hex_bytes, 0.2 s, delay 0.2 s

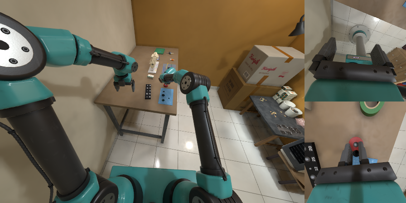R 145 639 839, -5 86 51, 99 -1 11, 19. L -175 443 511, 0 100 0, 100 0 -5, 94. Camera 699, 0 74 67, 100 0 0

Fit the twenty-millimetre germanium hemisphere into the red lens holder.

8437FC873800800800D30800800800800800800000
